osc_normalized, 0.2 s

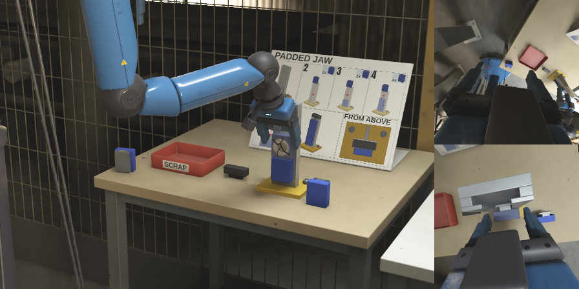R 394 -545 938, 47 -17 -87, -34 -94 0, 72. L 632 -87 1179, 0 0 -100, 0 -100 0, 94. Base. Camera -1260 -673 1460, 94 16 -31, 17 -99 0

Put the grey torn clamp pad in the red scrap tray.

[-0.004, 0.004, 0.003, 0.003, 0.005, 0.000, 0.22, 0.000, 0.000, 0.000, 0.000, 0.000, 0.000, -1.00, 0.000, 0.000, 0.000]
